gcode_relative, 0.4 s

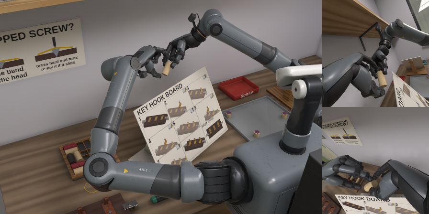R 618 73 1108, -39 64 -67, 92 21 -33, 9, tips 17 29 123, 25 63 125, 6 45 63, -14 43 56. L 609 113 1116, 13 -68 -72, -53 57 -63, 38, tips 17 -9 124, 27 -83 125, 6 -44 74, -13 -40 67. Base. Camera -441 627 1793, 72 -35 -60, -43 -90 1

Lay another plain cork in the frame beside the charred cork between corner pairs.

T1 G91 G1 X0.0 Y0.0 Z0.0 A0.0 B0.0 C0.0 S0.0
T2 G91 G1 X1.4 Y-8.8 Z-9.1 A0.0 B0.0 C0.0 S31.6
T2 M100 (thumb) 0.0 -3.8 0.0
T2 M100 (index) -0.5 7.2 0.0
